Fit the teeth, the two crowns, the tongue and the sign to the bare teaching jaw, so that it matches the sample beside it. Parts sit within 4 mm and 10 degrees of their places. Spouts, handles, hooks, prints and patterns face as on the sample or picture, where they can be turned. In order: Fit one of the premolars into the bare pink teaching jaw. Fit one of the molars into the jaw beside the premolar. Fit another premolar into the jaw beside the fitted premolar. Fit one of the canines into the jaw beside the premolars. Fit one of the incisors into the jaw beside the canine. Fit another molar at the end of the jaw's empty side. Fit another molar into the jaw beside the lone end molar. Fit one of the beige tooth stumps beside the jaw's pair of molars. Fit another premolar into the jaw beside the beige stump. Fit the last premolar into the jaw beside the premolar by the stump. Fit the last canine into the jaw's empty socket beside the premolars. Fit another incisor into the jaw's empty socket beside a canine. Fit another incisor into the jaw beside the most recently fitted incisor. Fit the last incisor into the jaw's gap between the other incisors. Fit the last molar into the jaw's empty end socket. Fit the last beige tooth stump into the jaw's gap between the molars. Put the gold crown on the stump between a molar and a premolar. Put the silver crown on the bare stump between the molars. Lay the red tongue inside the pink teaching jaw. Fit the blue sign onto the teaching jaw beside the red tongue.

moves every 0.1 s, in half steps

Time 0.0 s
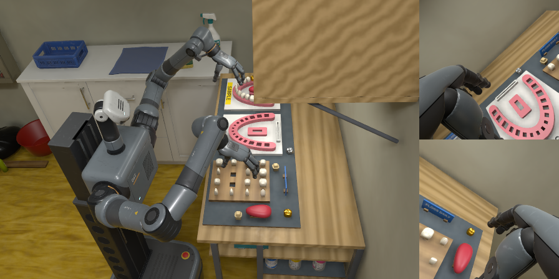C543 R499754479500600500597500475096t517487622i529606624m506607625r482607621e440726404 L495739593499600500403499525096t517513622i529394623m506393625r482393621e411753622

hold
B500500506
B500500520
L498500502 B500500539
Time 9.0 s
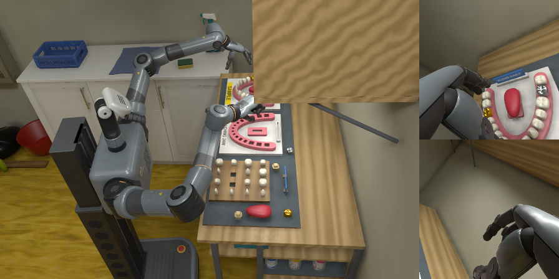C543 R519740533545584530568446550027t517517624i526575625m506544575r487540566e458721417 L509761657500600500405500470096t517513622i529394623m506393625r482393621e402728621

R492578461504552548500
R490576455499554545500e503490516
R488574451496552540500e501488516
R485568450495550536500e503494514
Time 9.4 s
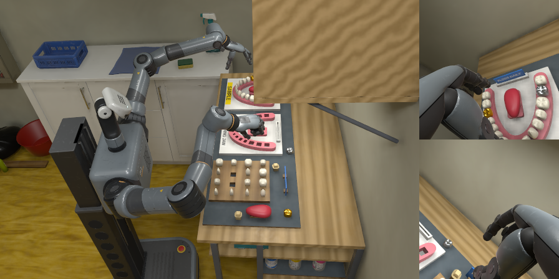C543 R516757522524596516595474516027t517517624i526575625m506544575r487540566e458720420 L509761657500600500405500470096t517513622i529394623m506393625r482393621e402728621

R485562448494548532500e503496514
R483552450493544526500
R482544453490540522500
R481536459492534520500
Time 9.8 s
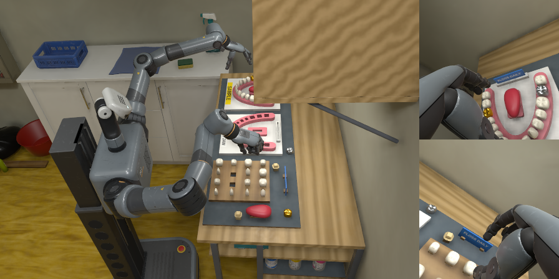C543 R512769510508600506598493484027t517517624i526575625m506544575r487540566e459720421 L509761657500600500405500470096t517513622i529394623m506393625r482393621e402728621

R485528466493528516500
R486522472492524512500
R490516480493518508500
R493510487495512505500
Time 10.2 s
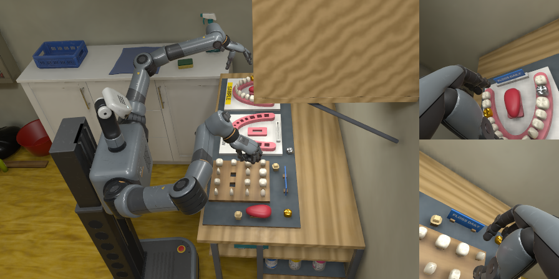C543 R510773505501600501595499469027t517517624i526575625m506544575r487540566e460720423 L509761657500600500405500470096t517513622i529394623m506393625r482393621e402728621

R496504493
hold
hold
R498512500
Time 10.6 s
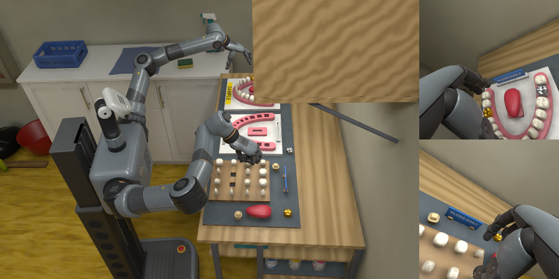C543 R509774504500600500594500467027t517517624i526575625m506544575r487540566e460720423 L509761657500600500405500470096t517513622i529394623m506393625r482393621e402728621

R496530501
R494556501
R492576502e513526503
R492578502e511524506
